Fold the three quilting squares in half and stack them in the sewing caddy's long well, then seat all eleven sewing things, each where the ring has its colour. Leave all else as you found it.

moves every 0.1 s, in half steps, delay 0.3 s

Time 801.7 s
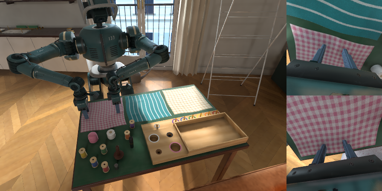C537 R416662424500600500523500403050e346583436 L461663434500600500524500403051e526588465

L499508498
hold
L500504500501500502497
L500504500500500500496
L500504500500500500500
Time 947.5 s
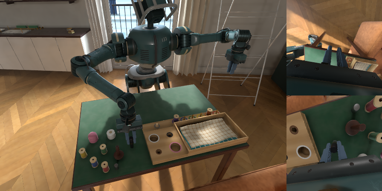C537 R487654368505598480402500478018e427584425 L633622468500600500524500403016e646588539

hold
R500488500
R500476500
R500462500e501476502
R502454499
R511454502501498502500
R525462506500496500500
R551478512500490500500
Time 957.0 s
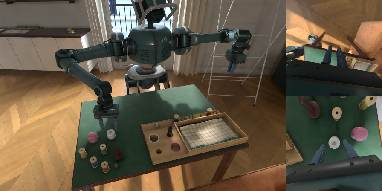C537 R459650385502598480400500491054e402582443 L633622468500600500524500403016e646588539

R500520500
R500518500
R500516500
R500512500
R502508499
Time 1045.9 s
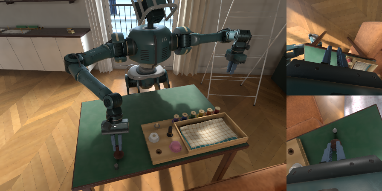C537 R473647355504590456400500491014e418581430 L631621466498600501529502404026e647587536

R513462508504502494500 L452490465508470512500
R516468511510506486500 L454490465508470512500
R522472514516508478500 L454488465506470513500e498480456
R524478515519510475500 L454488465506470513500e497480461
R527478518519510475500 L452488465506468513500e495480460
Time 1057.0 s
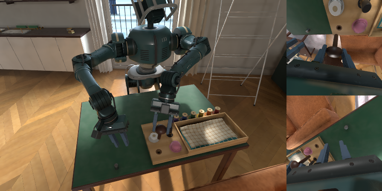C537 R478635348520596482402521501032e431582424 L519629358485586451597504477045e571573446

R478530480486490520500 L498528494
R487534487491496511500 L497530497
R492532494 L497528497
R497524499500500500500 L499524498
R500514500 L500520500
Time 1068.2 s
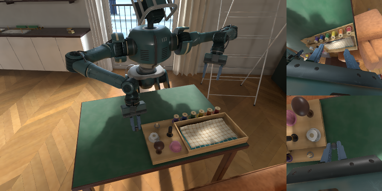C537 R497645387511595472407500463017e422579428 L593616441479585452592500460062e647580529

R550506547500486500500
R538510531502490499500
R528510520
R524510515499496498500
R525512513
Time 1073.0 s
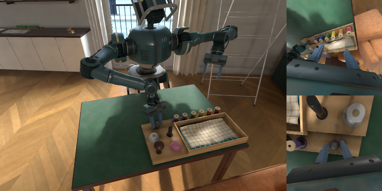C537 R519658399515595475414500448036e439584421 L593616441479585452592500460062e647581529

R500490500
R500480500
R500472500
R500466500
R498466501
R499462503499500498500
R496456508497498497500
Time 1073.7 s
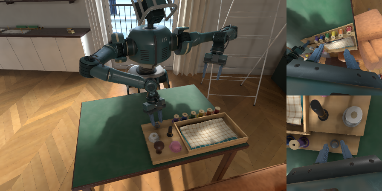C537 R519654399515595474414500448036e438581421 L593616441479585452592500460062e647581529

R494442515492494494500
R493430522489490493500e466464518
R490424527487490492500e461462522
R489422529486490490500e458468525
R487422530488488489500e456472527
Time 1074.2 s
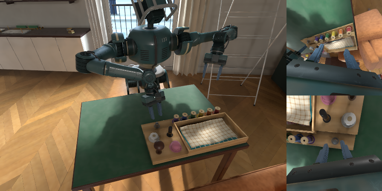C537 R518640402519594471416500446036e432574424 L593616441479585452592500460062e647581529

R489422529488488489500
R490428527489490491500
R491436524489490491500
R494450519491492492500
R494462513494494496500
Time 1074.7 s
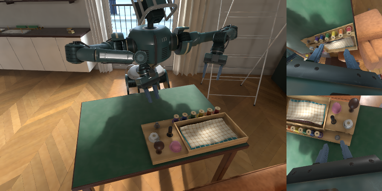C537 R514617411533586461423501436036e421567431 L593616441479585452592500460062e647580529

R496478508497496497500
R499492503
hold
hold
hold
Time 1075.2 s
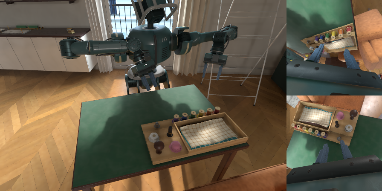C537 R512608414538583459426500432036e416565435 L593616441479585452592500460062e647580529

hold
hold
hold
hold
hold
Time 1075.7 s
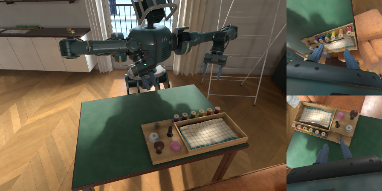C537 R513608414538583459426500432036e416565435 L593616441479585452592500460062e647580529

hold
hold
hold
hold
hold
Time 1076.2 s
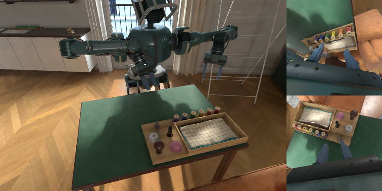C537 R513608414538583459426500432036e416565435 L593616441479585452592500460062e647580529

done
